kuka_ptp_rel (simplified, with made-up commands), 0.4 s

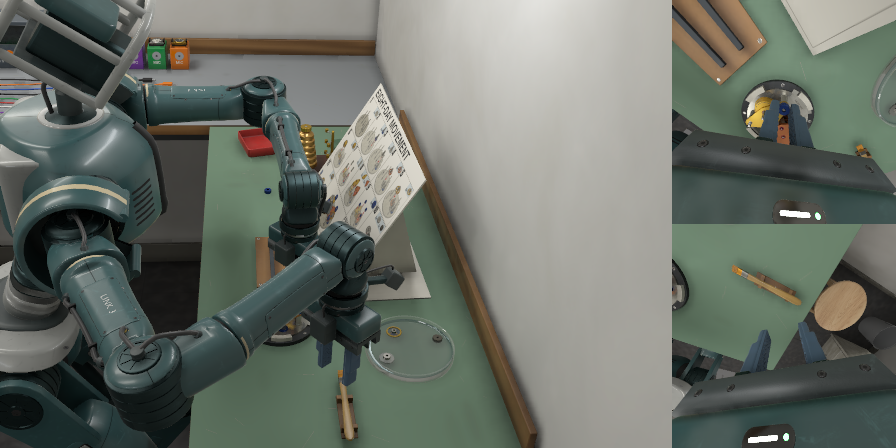R joints 95 75 -84 110 -85 100 1, 400 -369 142, 0 0 -100, 56 -83 0, 40. L joints 91 3 -95 92 91 -85 -56, 388 -73 58, 0 0 -100, 58 -81 0, 15. Torso joints 330. Base. Camera 201 -1179 935, 18 82 -55, 98 -19 5

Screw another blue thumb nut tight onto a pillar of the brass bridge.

R: PTP_REL {A1 0.10, A2 -0.02, A3 0.06, A4 -0.04, A5 0.08, A6 0.14, A7 -0.01}
L: PTP_REL {A1 -0.15, A2 0.05, A3 0.32, A4 -0.05, A5 -0.08, A6 -0.15, A7 -48.75}
L: GRIP(6.8)
SET_torso({t1 -1.0})
